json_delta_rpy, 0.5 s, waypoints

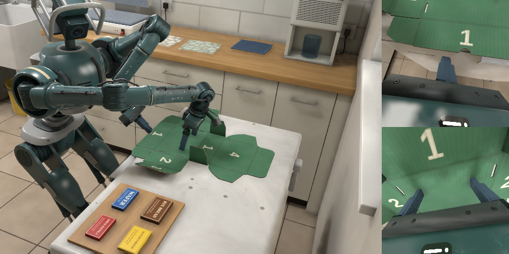R 526 12 17, -23 0 -97, 1 -100 0, 107. L 339 47 -12, 71 13 -69, 1 -98 -18, 0. Base. Camera 959 -1081 748, -32 81 -50, 92 39 5

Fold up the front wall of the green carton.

{"right": {"position": {"x": -0.2, "y": -0.3, "z": -13.0}, "rotation": {"roll": 0.4, "pitch": -0.1, "yaw": 0.1}, "grip": 1.00}, "left": {"position": {"x": 18.8, "y": 0.9, "z": 15.0}}, "base": {"forward": -0.5, "left": 0.2, "turn_left": 0.0}}
